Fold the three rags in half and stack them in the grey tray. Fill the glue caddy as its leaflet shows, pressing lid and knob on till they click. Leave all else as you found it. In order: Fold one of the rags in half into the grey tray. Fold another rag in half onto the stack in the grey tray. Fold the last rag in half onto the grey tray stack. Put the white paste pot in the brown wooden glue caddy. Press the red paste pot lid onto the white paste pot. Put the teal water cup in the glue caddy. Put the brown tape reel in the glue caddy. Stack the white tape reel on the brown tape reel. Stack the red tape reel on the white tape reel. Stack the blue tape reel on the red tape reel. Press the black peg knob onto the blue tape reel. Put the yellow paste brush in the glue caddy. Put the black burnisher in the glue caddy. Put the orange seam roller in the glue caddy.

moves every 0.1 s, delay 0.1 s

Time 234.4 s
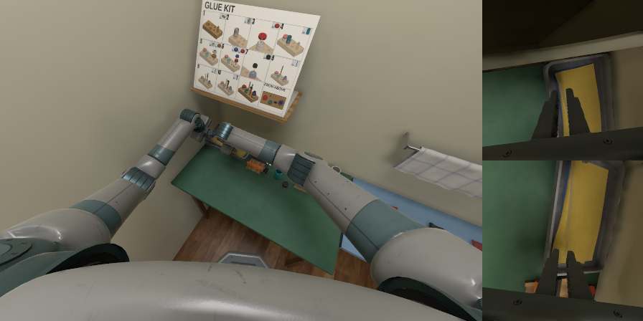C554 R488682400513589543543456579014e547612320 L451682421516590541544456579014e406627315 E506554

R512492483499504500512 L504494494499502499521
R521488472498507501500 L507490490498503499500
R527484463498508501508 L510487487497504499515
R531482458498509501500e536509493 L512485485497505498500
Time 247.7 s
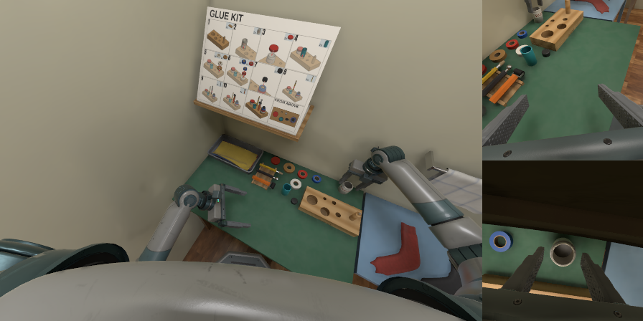C554 R628688346505599509588500452067e637616255 L501674312576565507509500400127e410657236 E506554

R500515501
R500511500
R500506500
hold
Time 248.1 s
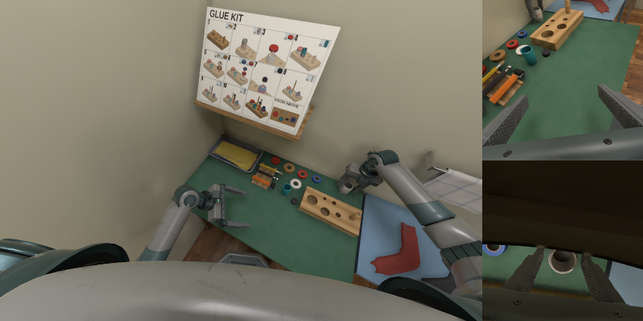C554 R628694346505599509588500452067e635618256 L501674312576565507509500400127e410657236 E506554

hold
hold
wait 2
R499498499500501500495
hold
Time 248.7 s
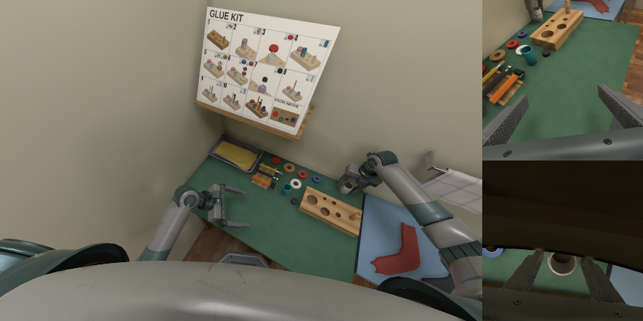C554 R629695346505599509588500452067e635619256 L501674312576565507509500400127e410657236 E506554

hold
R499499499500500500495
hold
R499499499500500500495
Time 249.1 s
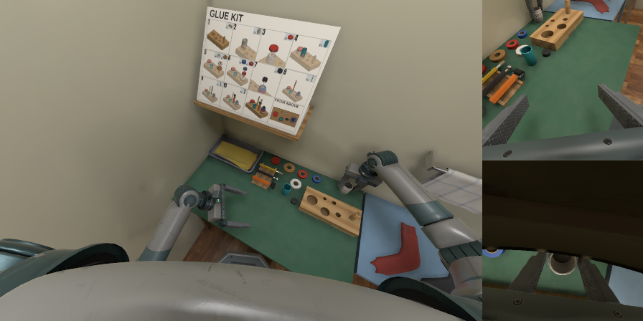C554 R629694346505599509587500451057e635619256 L501674312576565507509500400127e410657236 E506554

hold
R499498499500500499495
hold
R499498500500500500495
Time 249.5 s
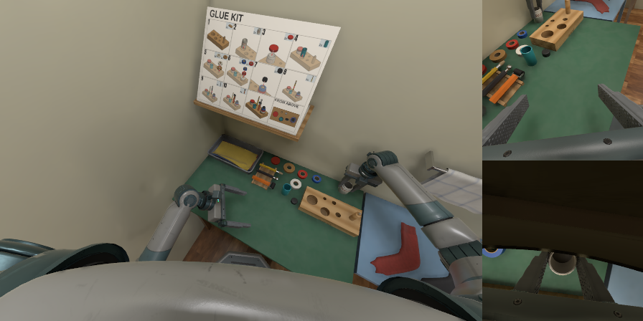C554 R629695346505599509587500451049e635619256 L501674312576565507509500400127e410657236 E506554

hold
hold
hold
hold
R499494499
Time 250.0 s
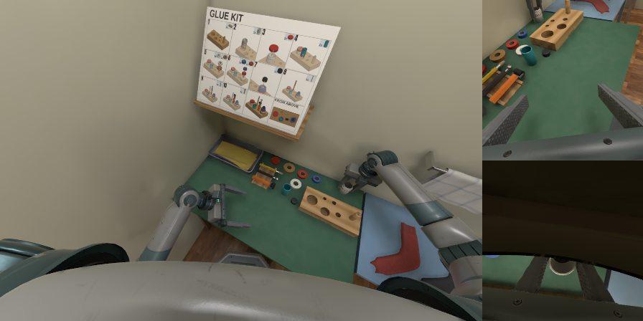C554 R629694346505599509587500451049e634619256 L501674312576565507509500400127e410657236 E506554

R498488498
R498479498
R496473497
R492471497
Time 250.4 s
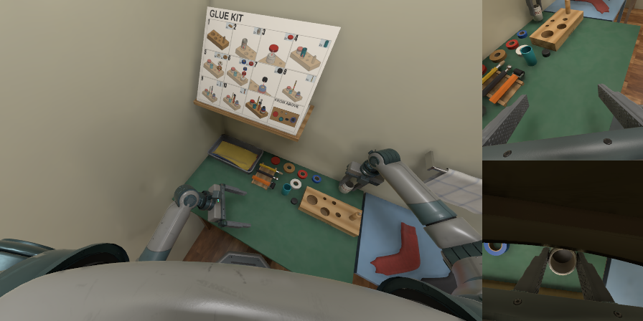C554 R628692346505599509587500451049e635618256 L501674312576565507509500400127e410657236 E506554

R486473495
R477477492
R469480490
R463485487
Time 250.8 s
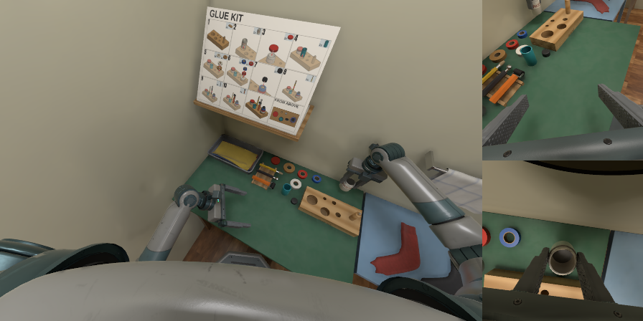C554 R623682344505599509587500451049e637615255 L501674312576565507509500400127e410657236 E506554

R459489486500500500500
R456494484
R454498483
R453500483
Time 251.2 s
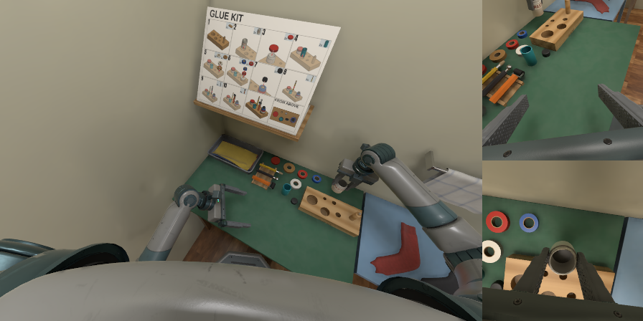C554 R609678340505599509587500451049e636618254 L501674312576565507509500400127e410657236 E506554

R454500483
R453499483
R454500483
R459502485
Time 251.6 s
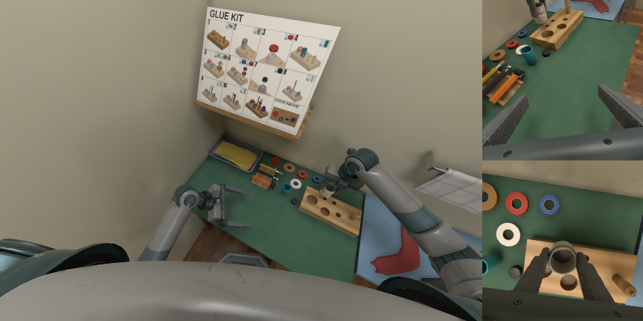C554 R594679334505599509587500451049e631623255 L501674312576565507509500400127e410657236 E506554

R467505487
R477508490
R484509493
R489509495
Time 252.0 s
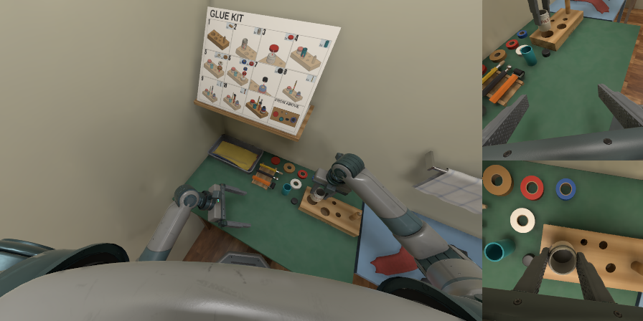C554 R583681331505599509587500451049e626628255 L501674312576565507509500400127e411657236 E506554

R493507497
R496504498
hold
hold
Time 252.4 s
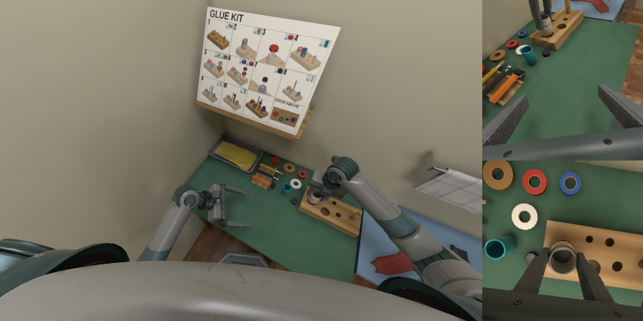C554 R581683330505599509587500451049e625630254 L501674312576565507509500400127e411657236 E506554

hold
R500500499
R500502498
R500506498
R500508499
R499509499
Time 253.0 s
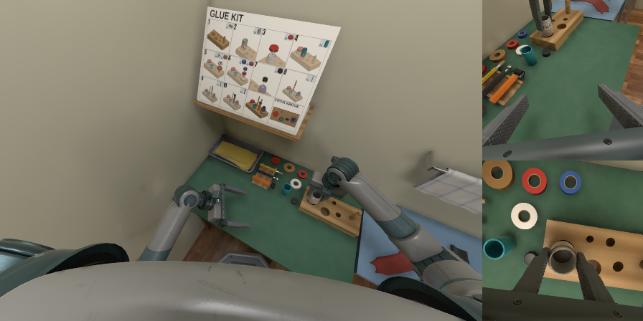C554 R581685329505599509587500451049e624630254 L501674312576565507509500400127e411657236 E506554

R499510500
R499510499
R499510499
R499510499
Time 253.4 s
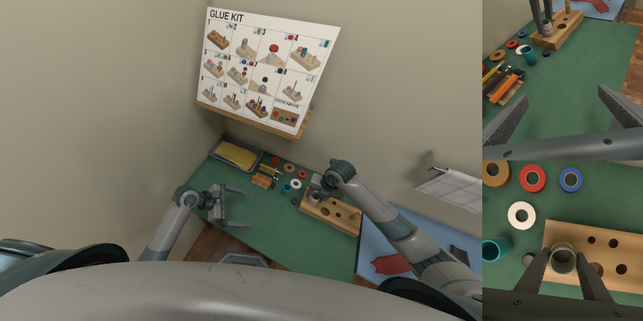C554 R581688330505599509587500451049e624631253 L501674312576565507509500400127e411657236 E506554

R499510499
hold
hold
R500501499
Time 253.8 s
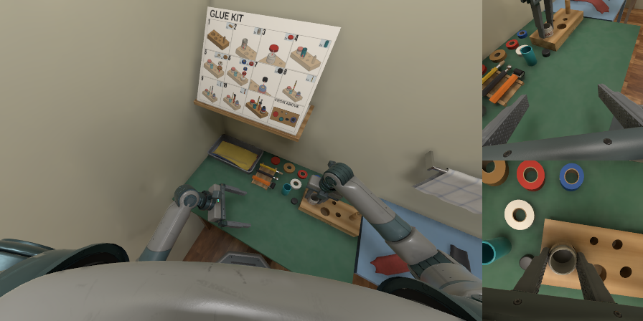C554 R581692330505599509587500451049e623632252 L501674312576565507509500400127e411657237 E506554

hold
hold
R500500499500500500511
R500499499500500500517
hold
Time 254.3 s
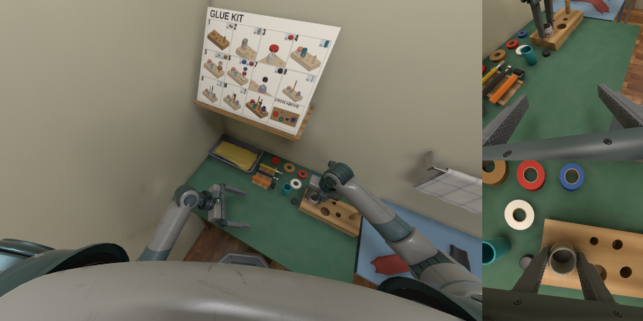C554 R581692330505599509587500451065e623632252 L501674312576565507509500400127e411657237 E506554

hold
hold
hold
R499493499
R499487500
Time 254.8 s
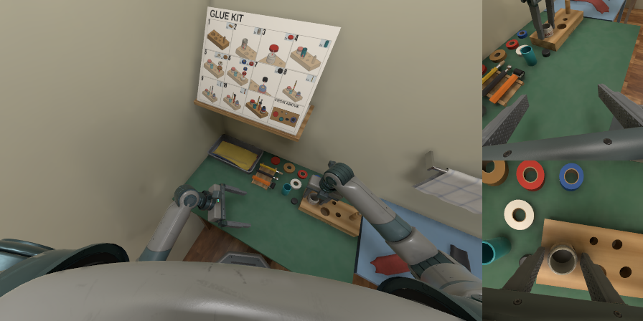C554 R581692330505599509587500451066e623632252 L501674312576565507509500400127e411657237 E506554

R500478501
R501473503
R502474504
R503479506
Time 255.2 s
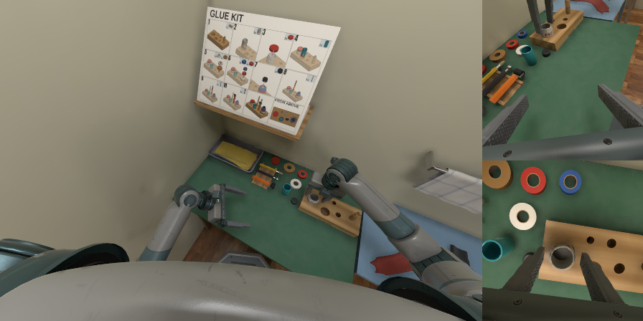C554 R581685330505599509587500451066e624631254 L501674312576565507509500400127e411657237 E506554

R502487504
hold
hold
hold
